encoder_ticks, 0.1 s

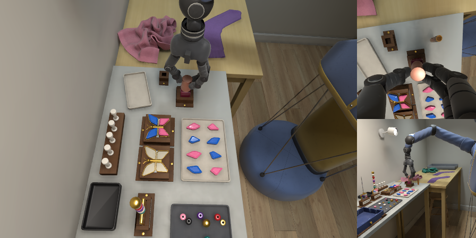R joints 119 28 -115 107 -73 21 9, 735 -107 101, -1 0 -100, -92 39 1, 23, tips 0 -23 176, 15 23 178, -15 22 177. Torso joints 543. Camera 873 327 637, -14 -47 -87, -98 18 6
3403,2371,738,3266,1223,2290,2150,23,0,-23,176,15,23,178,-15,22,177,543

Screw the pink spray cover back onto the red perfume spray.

3387,2379,759,3267,1207,2280,2431,8,0,3,164,15,3,170,-15,2,170,543
